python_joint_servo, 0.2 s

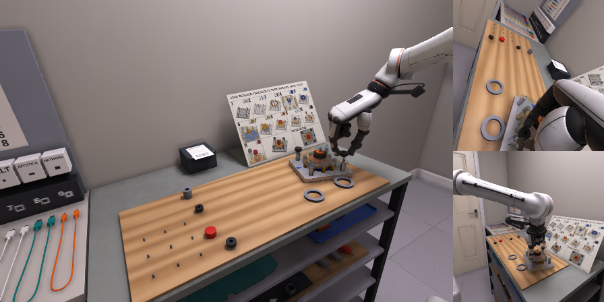R joints 51 19 88 9 96 -134, 493 -321 904, 1 0 -100, 70 71 0, 9, tips 22 46 176, 22 88 178, 10 64 89, -15 61 79, -31 60 72. Torso joints 332. Base. Camera 187 414 1257, 71 -56 -42, -65 -76 -8
arm.servo_j([0.885, 0.328, 1.531, 0.149, 1.679, -2.342])
arm.gripper.move(0.009)
arm.move_thumb(0.022, 0.046, 0.176)
arm.move_index(0.022, 0.088, 0.178)
arm.move_middle(0.010, 0.064, 0.089)
arm.move_ring(-0.015, 0.061, 0.079)
arm.move_little(-0.031, 0.060, 0.072)
torso.move(0.332)
base.move(0.000, 0.000, 0.000)

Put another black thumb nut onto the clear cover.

arm.servo_j([0.884, 0.327, 1.533, 0.149, 1.677, -2.341])
arm.gripper.move(0.000)
arm.move_thumb(0.023, 0.052, 0.175)
arm.move_index(0.023, 0.082, 0.176)
arm.move_middle(0.009, 0.064, 0.089)
arm.move_ring(-0.015, 0.062, 0.079)
arm.move_little(-0.030, 0.059, 0.072)
